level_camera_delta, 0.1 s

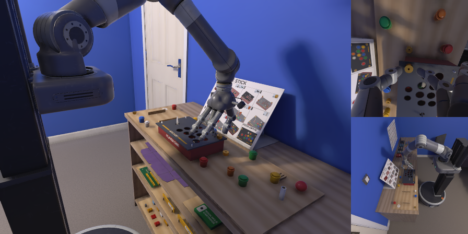R 189 370 796, 0 100 0, -84 0 -54, 36, tips 0 -31 176, 30 124 158, 0 28 178, -30 123 158. Base. Camera 477, 0 36 93, 100 -1 0

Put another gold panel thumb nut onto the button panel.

R502482498500479500501t500499500i500501499m500501500r500501499 B500500500
